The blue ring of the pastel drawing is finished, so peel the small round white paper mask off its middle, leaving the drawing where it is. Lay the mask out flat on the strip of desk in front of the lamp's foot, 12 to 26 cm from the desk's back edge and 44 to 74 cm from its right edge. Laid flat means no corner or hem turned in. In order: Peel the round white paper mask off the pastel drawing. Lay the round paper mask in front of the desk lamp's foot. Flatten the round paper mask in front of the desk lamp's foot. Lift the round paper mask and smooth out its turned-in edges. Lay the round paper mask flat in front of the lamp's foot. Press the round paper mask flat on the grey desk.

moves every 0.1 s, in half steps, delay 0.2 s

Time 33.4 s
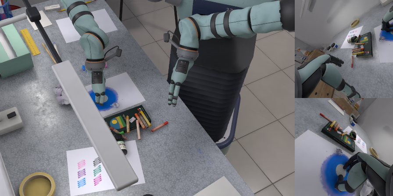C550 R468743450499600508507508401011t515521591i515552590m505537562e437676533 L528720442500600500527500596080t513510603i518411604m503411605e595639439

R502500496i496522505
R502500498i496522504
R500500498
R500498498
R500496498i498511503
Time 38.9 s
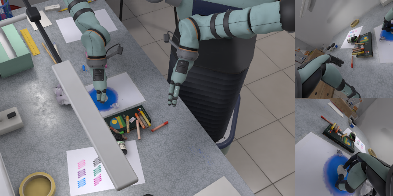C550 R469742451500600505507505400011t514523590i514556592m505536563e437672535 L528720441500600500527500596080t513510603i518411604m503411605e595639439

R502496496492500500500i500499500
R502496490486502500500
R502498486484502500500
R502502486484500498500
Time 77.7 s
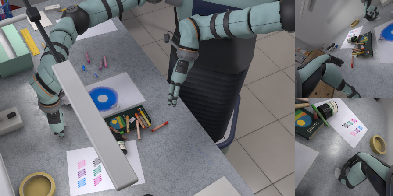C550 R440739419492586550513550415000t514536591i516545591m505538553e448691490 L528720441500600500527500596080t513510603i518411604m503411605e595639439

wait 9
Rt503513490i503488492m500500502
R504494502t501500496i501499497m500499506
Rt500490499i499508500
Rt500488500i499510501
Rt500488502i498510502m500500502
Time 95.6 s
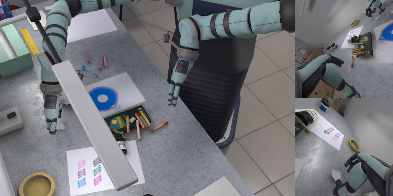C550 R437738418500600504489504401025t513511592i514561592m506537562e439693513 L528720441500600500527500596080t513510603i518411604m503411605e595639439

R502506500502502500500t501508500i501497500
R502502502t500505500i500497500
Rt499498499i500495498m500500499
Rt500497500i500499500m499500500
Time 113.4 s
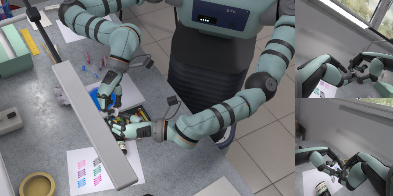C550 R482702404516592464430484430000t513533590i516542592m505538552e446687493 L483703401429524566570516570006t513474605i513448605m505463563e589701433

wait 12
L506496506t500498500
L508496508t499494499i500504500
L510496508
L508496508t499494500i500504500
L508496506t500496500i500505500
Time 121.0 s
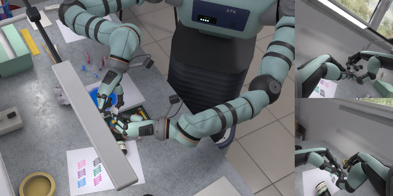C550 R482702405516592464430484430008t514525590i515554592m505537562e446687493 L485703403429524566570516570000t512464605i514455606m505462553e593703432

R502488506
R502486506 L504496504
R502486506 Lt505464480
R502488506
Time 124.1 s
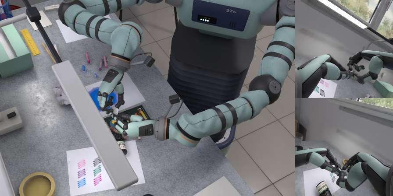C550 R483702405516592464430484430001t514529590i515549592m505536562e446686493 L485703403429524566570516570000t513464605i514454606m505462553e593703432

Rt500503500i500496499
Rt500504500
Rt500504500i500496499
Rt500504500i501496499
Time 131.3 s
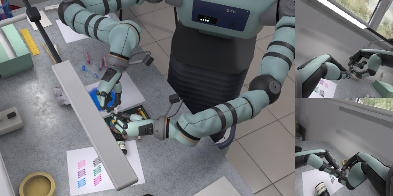C550 R482700405516592464430484430000t514534591i516543592m506538552e446686493 L484703403429523566570516570000t513464605i514455606m505462553e593703432

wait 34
R504494502t504516489i504485488m500500501
R504498502t502507494i501494494m500499504
Rt501496499i499506499m500499505
R502496502t501492500i498510500m500500507 Li508535478
R502494502t500491501i495511501m500500505
R502494504i498507501m500500505 L504496502
R500490506t500498500i499502500 L510494498
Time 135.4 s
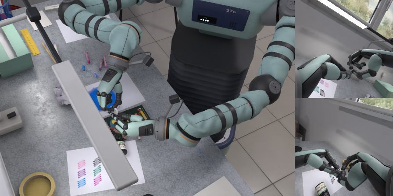C550 R482701405516592463430484430001t515529590i516549591m506537559e446686493 L485703403429524566570516570000t513464605i514455606m505462553e593703432

R498488508 L518490492
R496490510 L526482488
R494492510 L532472487
R494494510 L536458491
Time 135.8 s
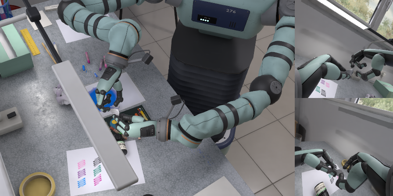C550 R481699406516592463430484430007t515526590i515554592m506537562e445685495 L487702401429524566570516570000t513464605i514455606m505462553e595702431

R496496510 L536444499
R498498506 L524434514
L509432530
R502496502 L501440534
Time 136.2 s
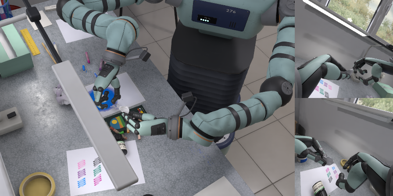C550 R480699408516592463430484430007t515526590i515554592m506537562e444684497 L493693399428524566570516570000t513464605i514455606m505462553e602698427

L501452530
R502496502 L502462524
L502472516
L502484510
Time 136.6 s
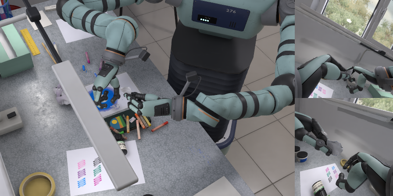C550 R480699408516592464430484430007t515526590i515554592m506537562e444684497 L493681406428524566570516570000t513464605i514455606m505462553e606692424

hold
L504496502
hold
hold
hold
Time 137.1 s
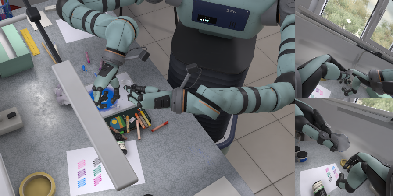C550 R480699408516592464430484430007t515526590i515554592m506537562e444684497 L493679407429524566570516570000t513464605i514455606m505462553e606691424

hold
hold
hold
hold
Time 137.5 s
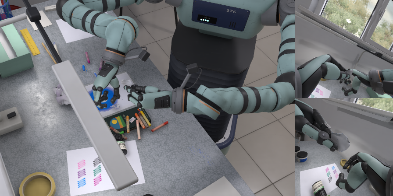C550 R480699408516592464430484430007t515526590i515554592m506537562e444684497 L493679407429524566570516570000t513464605i514455606m505462553e606691424

hold
hold
hold
hold
hold
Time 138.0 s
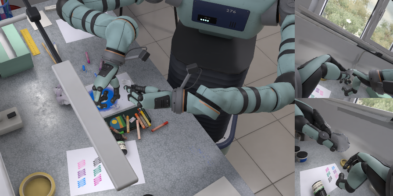C550 R480699408516592464430484430007t515526590i515554592m506537562e444684497 L493679407429524566570516570000t513464605i514454606m505462553e606691424

hold
hold
hold
hold
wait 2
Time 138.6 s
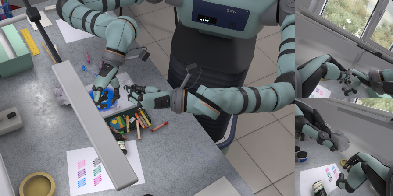C550 R480699408516592464430484430007t515526590i515554592m506537562e444684497 L493679407429524566570516570000t513464605i514455606m505462553e606691424

hold
hold
hold
hold
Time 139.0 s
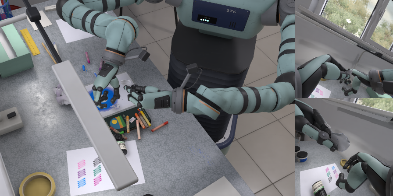C550 R480699408516592464430484430007t515526590i515554592m506537562e444684497 L493679407429524566570516570000t513464605i514455606m505462553e606691424

hold
hold
hold
hold
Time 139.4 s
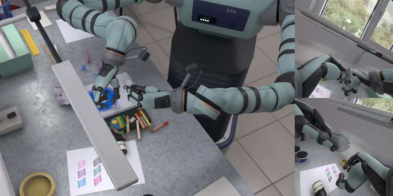C550 R480699408516592464430484430007t515526590i515554592m506537562e444684497 L493679407429524566570516570000t513464605i514455606m505462553e606691424

hold
hold
hold
hold
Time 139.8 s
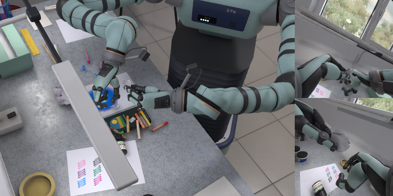C550 R480699408516592464430484430007t515526590i515554592m506537562e444684497 L493679407429524566570516570000t513464605i514455606m505462553e606691424

hold
hold
hold
R502498498504500496500 L504498500494496504500
R502498494508500492500 L506502498488494508500
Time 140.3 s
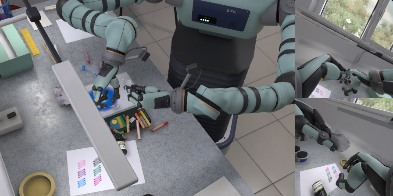C550 R480699408516592464430484430007t515526590i515554592m506537562e444684497 L493679407429524566570516570000t513464605i514454606m505462553e606691424

R502498490510500490500 L506504498484492512500e506518502
R502498488512500490500 L506504498482490512500
R502498488512500490500 L508504498482490512500
R500500490512500488500 L508504496480490514500
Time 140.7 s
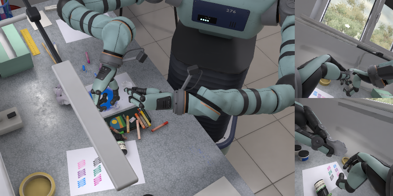C550 R480699406523593471430495429007t515526590i515554592m506537562e445684494 L494680406423525558564529571000t513464605i514454606m505462553e608694424

R500500490512500488500 L506506496480490514500
R500500488512500488500 L506506498482490514500
L506502500488494510500
hold
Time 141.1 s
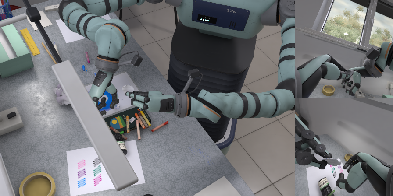C550 R479700403532593480430509429007t515526590i515554592m506537562e447683490 L494682404416525548554546570000t513464605i514454606m505462553e609702426

hold
hold
hold
hold
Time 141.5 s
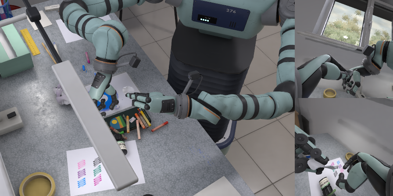C550 R479700403532593480430509429007t515526590i515554592m506537562e447683490 L495683404415525547553548570000t513464605i514454606m505462553e609703426

hold
R502496494506500494500 L504500500490494506500
R502498488512500490500 L506504498480488512500
R502502488514500488500 L506506498478488512500
R500500488512500488500 L506506496480490512500
R500498488510500490500 L506504498482490514500
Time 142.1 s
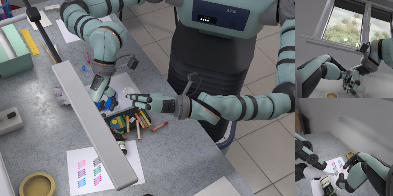C550 R479701401537592486431517430007t515526590i515554592m506537562e449682487 L495684403412524540547557568000t513464605i514454606m505462553e609709428

R500498490510500490500 L506504498482490514500
R502498492510500490500 L506504498482492512500
R502500494508500492500 L506506498486492510500
R502498496504500496500 L504502502492494506500
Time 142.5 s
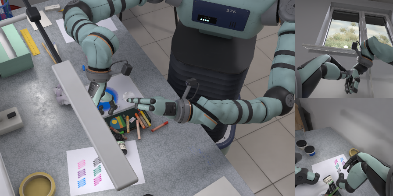C550 R479701398545589495433530432007t515526590i515554592m506537562e452682483 L495686401407521530536571561000t513464605i514454606m505462553e605719434

hold
hold
hold
hold
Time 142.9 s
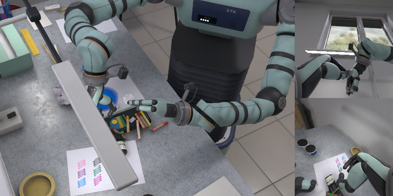C550 R479701398548588497434534433007t515526590i515554592m506537562e453682482 L496687401405519526531575558000t513463605i514454606m505462553e603722436

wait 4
Rt500501500i500499500 L504496500500502500500
R504494506498500504500t500502500i500498499 L508506492506504496500
R508494510494500506500t501504499i501496498m500500498 L512516486512506494500
R510492512490500508500t500501500i500499500m499500500 L512520484514506492500
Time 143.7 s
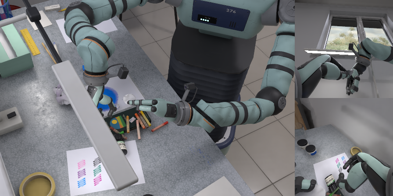C550 R479701398547588497434533433006t515526590i515553592m506537562e453681483 L496687400406520527532574559000t513463605i513454606m505462553e604721436

R508490512490500510500t500502499i500498499m500500499 L510522484514508490500
R506492512490500510500t500499501i500501501m500500501 L506522486516508488500i508536478
R508492512490500510500 L504520486518508488500
R508492512490500510500 L502518490518510488500
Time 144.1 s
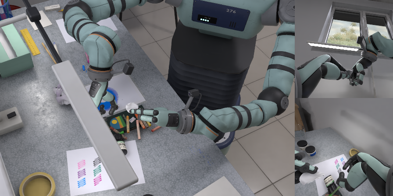C550 R480701400541591490431524431002t515529590i515551591m505537561e450682486 L498693397409522535541565564000t513463605i513454606m505462553e605719434

R508492514488500510500 L498518496518510488500
R510490514488500512500 L492516498518510488500
R510490514490500512500 L490514502518510488500
R508492514490500510500 L488512508518508488500
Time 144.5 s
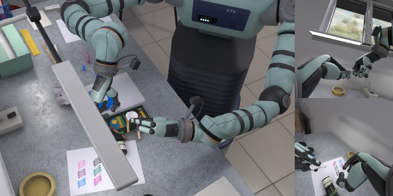C550 R481700402534592482430512430004t515528591i515552591m505537562e448682489 L497698395414525545551551569000t513463605i513454606m505462553e603715433

R508492514488500510500 L484510510518508488500
R508490514488500510500 L480508514518510488500
R508492514490500510500 L478506516516510488500
R510492512490500510500 L476502520516508488500
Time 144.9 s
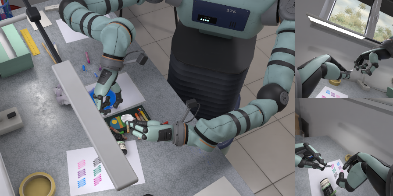C550 R482698404526593474429499429004t515528591i515552592m505537562e447682491 L493701396420525555560536571000t513463605i513454606m505462553e599711432

R508492512490500510500 L476500522516506488500
R508494512492500510500 L476498524514506490500
R508494510492500508500 L476496524512506492500
L488496516506504494500
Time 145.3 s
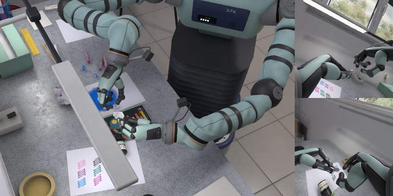C550 R483697407519592466430488430004t515528591i515552592m505537562e446682493 L487703400426524563567521571000t513463605i513454606m505462553e593706433

L498496508502502498500
hold
hold
R502496502
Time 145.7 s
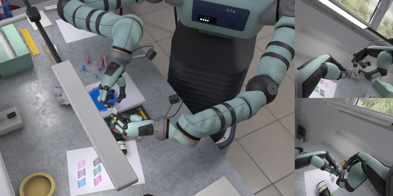C550 R484697407516592464430485430004t515528591i515552592m505537562e445682494 L484703403429523566570515570000t513463605i513454606m505462553e591704433

hold
hold
R500500498494502506500
R498504492488506510500
R500508492488508512500
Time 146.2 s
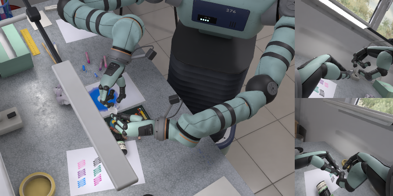C550 R483698407514591462430482431004t515528591i515552592m505537562e445683494 L484703403429523566570515570000t513463605i513454606m505462553e591704433

R504510494488506512500
R506512494
R504510496
R502504498
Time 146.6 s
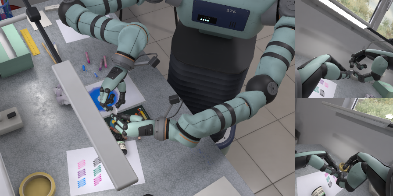C550 R483701405506589455429472435004t515528591i515552592m505537562e446686492 L484703403429523566570515570000t513463605i513454606m505462553e591704433

R502500498
R502496498
R500494498
R500492498
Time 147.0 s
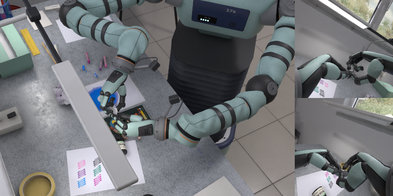C550 R483702404506589455429472435004t515528591i515552592m505537562e447687492 L484703403429523566570515570000t513463605i513454606m505462553e591704433

R500490498
R502490498
R504490500
R504490500
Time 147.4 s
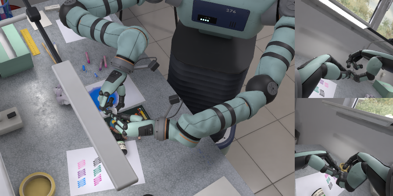C550 R483701403506589455429472435004t515528591i515552592m505537562e447686491 L484703403429523566570515570000t513463605i513454606m505462553e591704433

R502490500
hold
hold
R504496502
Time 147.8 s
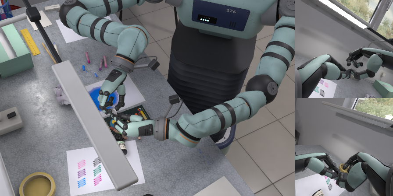C550 R483699403506589455429472435004t515528591i515552592m505537562e447686491 L484703403429523566570515570000t513463605i513454606m505462553e591704433

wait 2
R504496504t500503500i500497500
R506498504t499505500i500495500
R506498506
R506498506t500504500i501495500
R506498504t500503500i500495500
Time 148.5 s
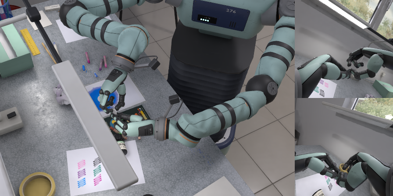C550 R483700403506589455429472435000t515531591i515549592m505537562e447686491 L484703403429523566570515570000t513463605i513454606m505462553e591704433

R506498504t500503500i500495500
Rt500504500i500495499
Ri501495499
Rt500501499i500499499
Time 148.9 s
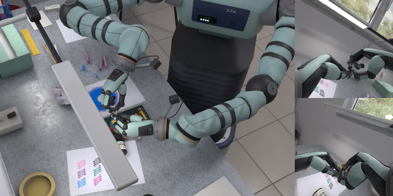C550 R484700404506589455429472435000t514534591i516544592m505537562e447686491 L484703403429523566570515570000t513463605i513454606m505462553e591704433

Rt501508495i502492494m500500499
Rt502515490i503485489m500500497
Rt504520486i505481485
Rm500500497
Rm500500497
hold
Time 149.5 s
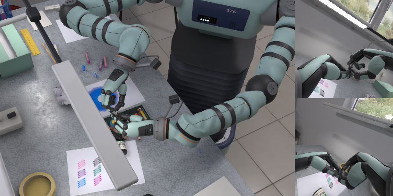C550 R484700404506589455429472435000t515534591i516543592m506537558e447686491 L484703403429523566570515570000t513463605i513454606m505462553e591704433

Rm500500497
hold
R502494500506498494500m500500497
R500492498512494488500
R500492500514492486500m500500498
R500492500514492488500m500501498
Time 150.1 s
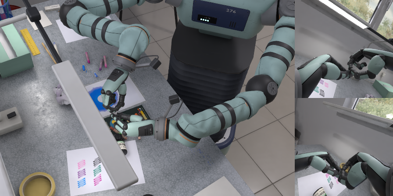C550 R484700404510590458429477434000t514534591i516543592m506537555e447685491 L484703403429523566570515570000t513463605i513454606m505462553e591704433

R500492500514492488500
R502492500512494490500
R502492502506496494500
hold
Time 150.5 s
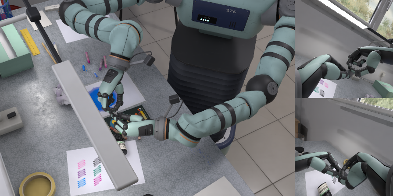C550 R484699403521593469431491428000t514534591i516543592m506538553e447683491 L484703403429523566570515570000t513463605i514454606m505462553e591704433

R502494502
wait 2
R504496502t503519486i504483486
R504498502502500500500t502512491i503489491m500500502
Rt501500497i500501497m500499504
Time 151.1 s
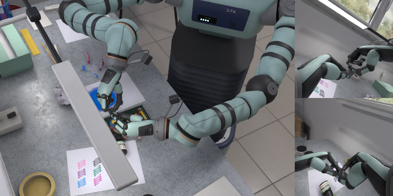C550 R484699403523593470432493427000t514534591i516543592m506538552e447683491 L484703403429523566570515570000t513463605i514454606m505462553e591704433

Rt500492499i499509499m500499506
R502492502498500502500t500491500i498511500
R502488504496502502500t500491501i499510501
R502484506496502504500t500496501i499504501m500500502
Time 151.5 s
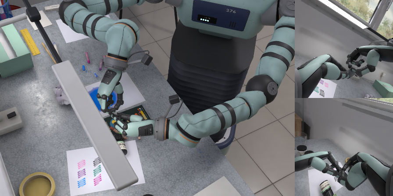C550 R484699403523593471432493427001t515529590i515550591m506537558e447683491 L484703403429523566570515570000t513463605i513454606m505462553e591704433

R500482508494502506500m500500504
R500482508492504508500i500499500
R500482508492506508500
hold
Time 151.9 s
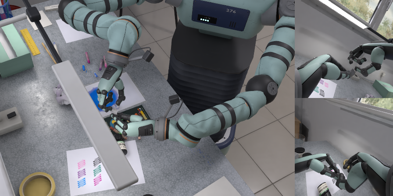C550 R483696405518592466431487429008t514525591i515554592m506537561e446682492 L484703403429523566570515570000t513463605i513454606m505462553e591704433

hold
hold
R496500508 L512494496
R490502514 L522490488
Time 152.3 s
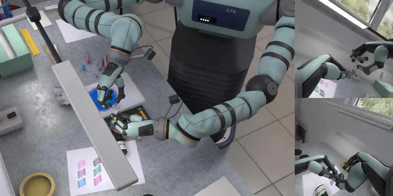C550 R483695405516592464430485430007t514525591i515553592m506537562e446682492 L484703403429523566570515570000t513463605i513454606m505462553e591704433

R488504516 L530480487e518488486
R490504514 L536466487e526484482
R492504510 L536450493
R494504508 L530436507
